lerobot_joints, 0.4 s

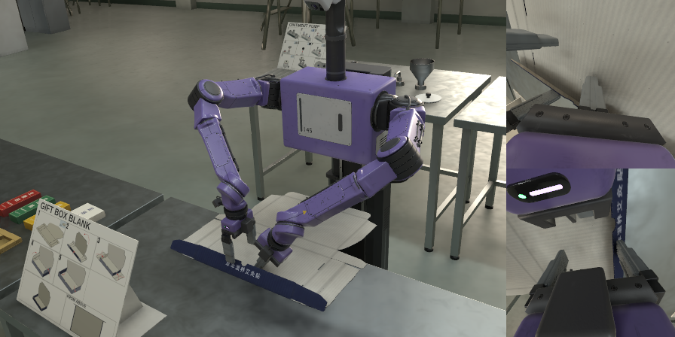R joints 107 13 47 87 -48 -64 -15, 504 -64 844, -3 0 -100, 100 2 -3, 94. L joints 93 26 55 88 -47 -35 47, 506 6 815, 2 -55 -83, -1 83 -55, 0. Torso joints 758. Base. Camera 1508 857 1776, -69 -58 -44, -61 79 -8
{"right_j1.pos": 107.0, "right_j2.pos": 13.0, "right_j3.pos": 47.0, "right_j4.pos": 86.9, "right_j5.pos": -47.5, "right_j6.pos": -64.3, "right_j7.pos": -14.8, "right_grip.pos": 100, "left_j1.pos": 92.7, "left_j2.pos": 26.0, "left_j3.pos": 55.4, "left_j4.pos": 88.5, "left_j5.pos": -46.5, "left_j6.pos": -34.7, "left_j7.pos": 47.3, "left_grip.pos": 0, "t1.pos": 757.8, "forward.pos": 0.0, "left.pos": 0.0, "turn_left.pos": 0.0}

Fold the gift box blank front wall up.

{"right_j1.pos": 105.5, "right_j2.pos": 12.6, "right_j3.pos": 46.3, "right_j4.pos": 86.7, "right_j5.pos": -47.8, "right_j6.pos": -63.4, "right_j7.pos": -15.1, "right_grip.pos": 100, "left_j1.pos": 91.5, "left_j2.pos": 24.9, "left_j3.pos": 55.1, "left_j4.pos": 86.9, "left_j5.pos": -46.7, "left_j6.pos": -34.6, "left_j7.pos": 47.1, "left_grip.pos": 0, "t1.pos": 756.7, "forward.pos": 0.0, "left.pos": 0.0, "turn_left.pos": 0.0}
